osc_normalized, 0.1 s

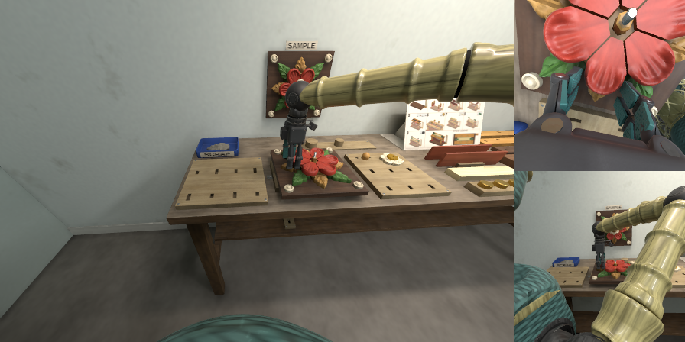R 706 64 42, 1 0 -100, -93 -36 -1, 67. Camera 133 26 406, 76 24 -60, 30 -96 0

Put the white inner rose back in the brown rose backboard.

[0.001, -0.001, 0.035, 0.000, 0.000, 0.000, -0.19]
